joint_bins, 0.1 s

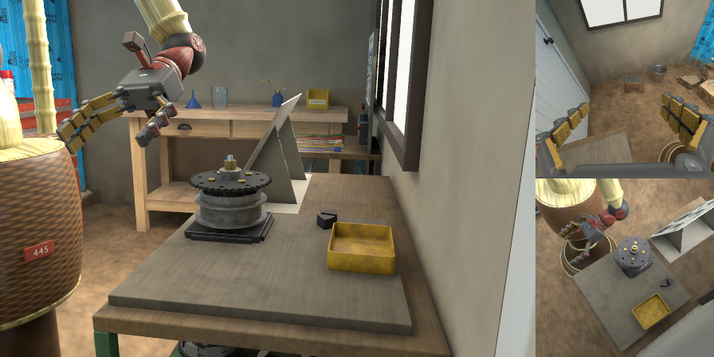R joints -28 2 44 106 -61 72 -22, 457 -35 240, 15 -86 -48, -99 -13 -8, 132. Torso joints 263. Base. Camera 1004 -463 353, -50 83 -25, 85 52 0

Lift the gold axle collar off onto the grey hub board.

126 128 127 128 130 128 126 178 128 128 128 128
